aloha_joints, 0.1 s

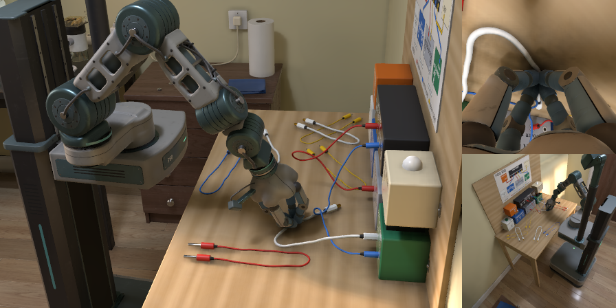R joints 95 -87 38 110 -20 15 -88, 498 -117 802, 32 29 -90, -1 95 30, 1, tips 0 -10 158, 10 0 158, 0 10 159, -10 0 160. Torso joints 560. Base. Camera 676 -1212 1551, -24 85 -47, 97 25 -5
[1.655, -1.514, 0.656, 1.920, -0.346, 0.257, -1.533, 0.01, 0.000, -0.010, 0.158, 0.010, 0.000, 0.158, 0.000, 0.010, 0.159, -0.010, 0.000, 0.160, 0.560, 0.000, 0.000, 0.000]

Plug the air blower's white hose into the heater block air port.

[1.684, -1.570, 0.619, 2.004, -0.336, 0.212, -1.525, 0.00, 0.000, 0.001, 0.152, -0.005, 0.000, 0.151, 0.000, -0.006, 0.150, 0.008, 0.000, 0.150, 0.560, 0.000, 0.000, 0.000]
